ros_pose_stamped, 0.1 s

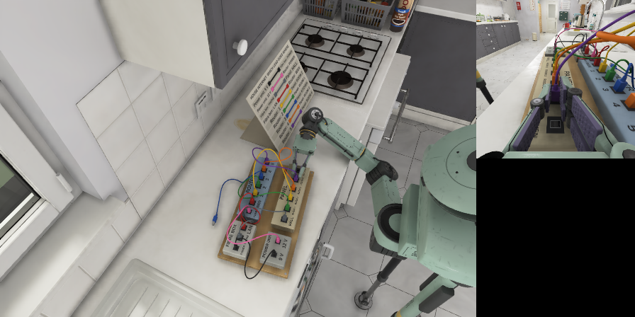R 572 -195 78, 0 96 -27, 100 1 3, 13. Base. Camera 456 606 1197, 25 -56 -79, -94 -34 -6
pose: {position: {x: 0.5722, y: -0.1952, z: 0.0778}, orientation: {x: -0.554, y: -0.575, z: -0.432, w: 0.420}}
gripper: {position: 0.0128}
base: {forward: 0.0000, left: 0.0000, turn_left: 0.000}

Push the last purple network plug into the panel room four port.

pose: {position: {x: 0.5729, y: -0.1945, z: 0.0698}, orientation: {x: -0.559, y: -0.579, z: -0.422, w: 0.417}}
gripper: {position: 0.0000}
